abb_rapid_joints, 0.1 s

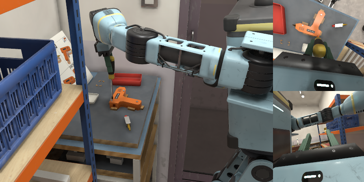R joints 6 19 -30 130 -58 42 -86, 259 9 1135, 6 87 48, 100 -9 3, 52. L joints 104 4 -91 44 -80 98 -121, 567 63 1078, -16 -2 -99, -31 95 3, 29. Torso joints 508. Base. Camera 16 989 1571, 37 -79 -49, -91 -42 0
T_ROB_R: MoveAbsJ [5.6,19.4,-29.6,129.6,-57.7,41.7,-86.0], vmax, fine, tool0;
T_ROB_R: g_MoveTo 51.9;
T_ROB_L: MoveAbsJ [103.6,3.8,-91.0,44.1,-80.1,98.0,-120.8], vmax, fine, tool0;
T_ROB_L: g_MoveTo 28.9;
Set_torso [507.8];
Set_base [0.0,0.0,0.0];

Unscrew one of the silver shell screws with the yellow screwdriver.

T_ROB_R: MoveAbsJ [5.8,19.3,-29.6,129.5,-57.7,41.7,-86.0], vmax, fine, tool0;
T_ROB_L: MoveAbsJ [103.1,5.4,-90.7,46.7,-79.6,95.7,-106.2], vmax, fine, tool0;
T_ROB_L: g_MoveTo 0.0;
Set_base [0.0,0.1,0.0];
